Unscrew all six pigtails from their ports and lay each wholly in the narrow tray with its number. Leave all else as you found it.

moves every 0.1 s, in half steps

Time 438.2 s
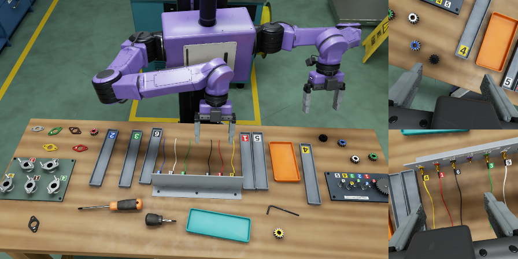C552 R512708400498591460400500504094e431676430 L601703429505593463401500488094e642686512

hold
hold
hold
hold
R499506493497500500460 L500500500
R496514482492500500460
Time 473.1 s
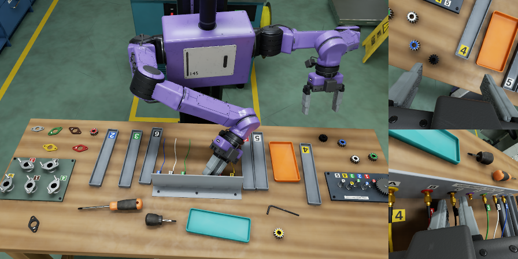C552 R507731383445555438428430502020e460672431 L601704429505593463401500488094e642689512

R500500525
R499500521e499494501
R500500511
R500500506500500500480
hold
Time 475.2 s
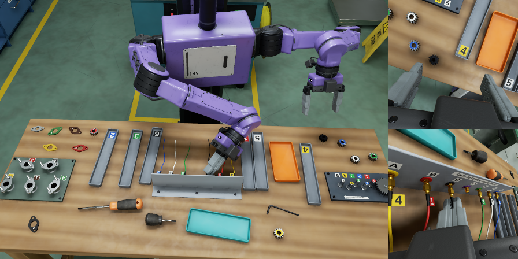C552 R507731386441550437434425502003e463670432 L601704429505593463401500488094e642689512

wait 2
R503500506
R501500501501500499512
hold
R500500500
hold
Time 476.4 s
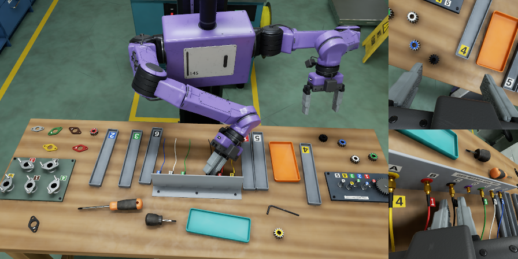C552 R507731385444555437429430502015e460671432 L601704429505593463401500488094e642689512

R504502482497500410500e366532482
R506500480495500388500e333550489
R507500484495500377500e316564504
R507498490495500377500e320576519
R506496494495500397500e352570527
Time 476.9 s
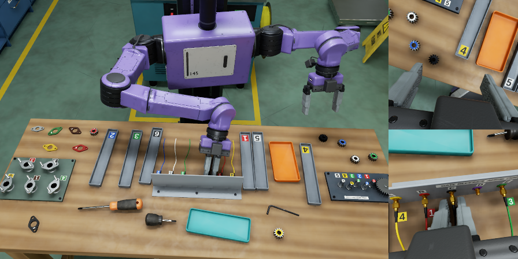C552 R508732382490576436401490503015e431680430 L601704429505593463401500488094e642689512

R506496497497500421500e390556529
R504498499497498449500
R503500500498498473485
R500500500500498503500
R497498500502500533500
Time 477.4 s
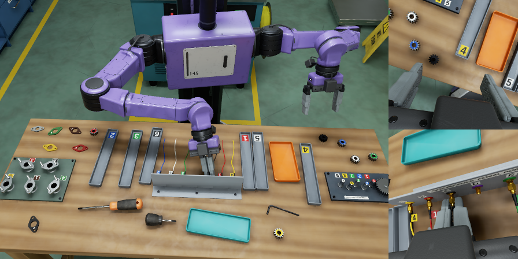C552 R509732382518574435403525503008e417687433 L601704429505593463401500488094e642689512

R494500500503500574500e602450471
R493498499503500605500
R492498497503500624500e680434478
R492498497503498627500e685450492
R494496497503496607500
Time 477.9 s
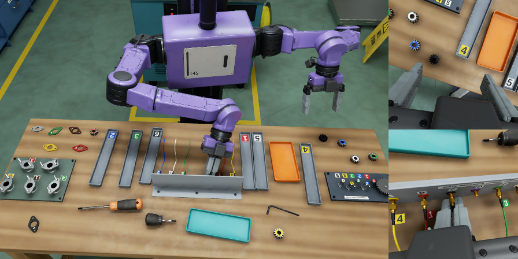C552 R508732382469571437407463505008e443676429 L601704430505593463401500488094e642689512

R496498496503496582500
R497498497503496551500
R499500496502496530512
R500500497
R501500499501498507500 L500500500
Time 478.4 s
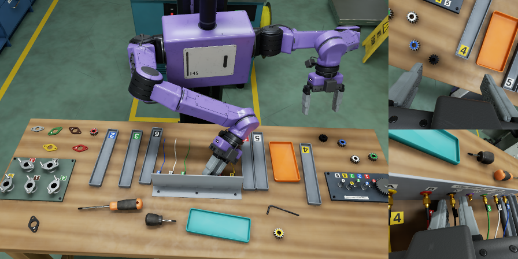C552 R507731382445556438427431503020e459673431 L601704429505593463401500488094e642689512

hold
hold
hold
R500500503
R500500514 L499500499
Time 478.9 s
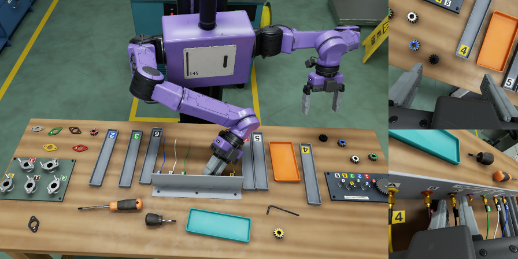C552 R507731382445555438428430502020e459673431 L601704429505593463401500488094e642689512

R499500524
R500500525e500492503
R500500520
R500500511
R500500506500500500480
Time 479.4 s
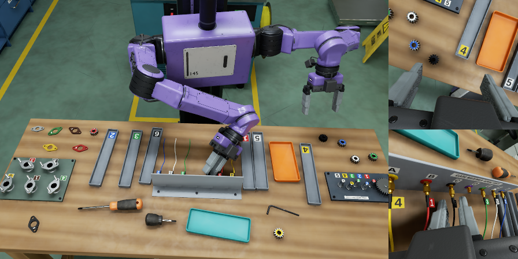C552 R507731385445555437428430502020e459672431 L601704429505593463401500488094e642689512

hold
hold
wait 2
R501500504
R501500507
R503500508
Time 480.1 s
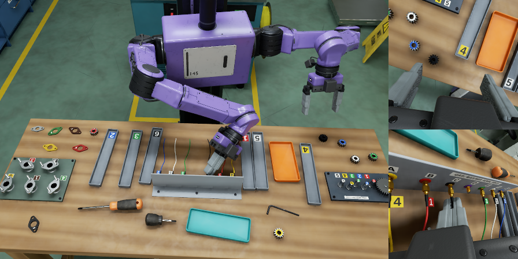C552 R507731386445555437428430502003e459671431 L601704429505593463401500488094e642689512

hold
hold
hold
R501500510501500504500
R501500510501500507500
R501500510501500513500
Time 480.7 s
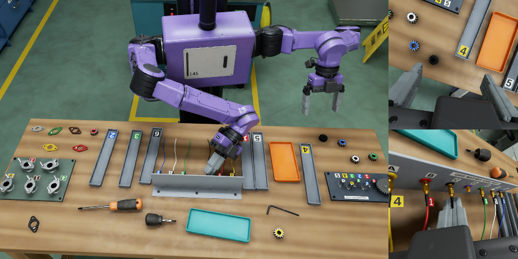C552 R507731386444553437430429502003e460671432 L601704429505593463401500488094e642689512

R501498510503500514500
R501498510501500513500
hold
hold
R503500511
hold
